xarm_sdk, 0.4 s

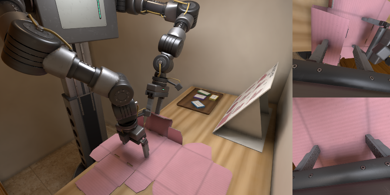R 493 -61 16, -2 17 -99, 99 11 0, 110. L 478 66 120, 4 -37 -93, 10 -92 37, 61. Base. Camera 887 -366 488, -65 62 -45, 70 71 -3
right.set_servo_cartesian([493.0, -61.3, 16.1, 180.0, -9.8, 96.3])
right.set_gripper_position(848)
left.set_servo_cartesian([478.3, 65.5, 119.9, 158.2, -0.2, 6.6])
left.set_gripper_position(468)
base.move(0.0, 0.0, 0.0)

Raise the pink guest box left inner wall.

right.set_servo_cartesian([492.4, -61.7, 3.0, 180.1, -10.0, 96.3])
right.set_gripper_position(850)
left.set_servo_cartesian([480.1, 66.2, 121.9, 158.9, 0.2, 6.5])
left.set_gripper_position(368)
base.move(-0.1, 0.0, 0.0)
